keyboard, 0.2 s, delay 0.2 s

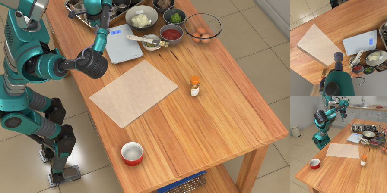R -227 1323 1366, 0 100 1, -27 -1 96, 40. Camera 1571, -1 79 61, 100 2 0

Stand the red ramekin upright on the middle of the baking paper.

> d14 f15 s41 e4
